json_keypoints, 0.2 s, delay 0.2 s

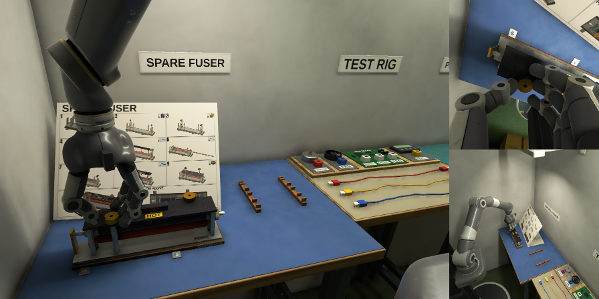R 498 455 116, 0 1 -100, 37 -93 -1, 23, tips 0 -22 175, 30 17 177, 0 24 178, -30 18 177. Camera 31 351 440, 89 -23 -39, -24 -97 3
{"arm": {"points": [498.0, 454.3, 235.7, 489.8, 474.8, 115.8, 505.9, 435.0, 115.6], "thumb": [0.0, -22.3, 175.1], "index": [30.3, 16.9, 176.6], "middle": [0.0, 24.0, 178.4], "ring": [-30.3, 17.9, 176.9]}}

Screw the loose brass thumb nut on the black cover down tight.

{"arm": {"points": [499.7, 454.7, 235.3, 507.1, 466.6, 115.3, 492.3, 442.2, 115.3], "thumb": [0.0, -16.3, 173.1], "index": [30.3, 17.7, 176.6], "middle": [0.0, 17.8, 176.9]}}
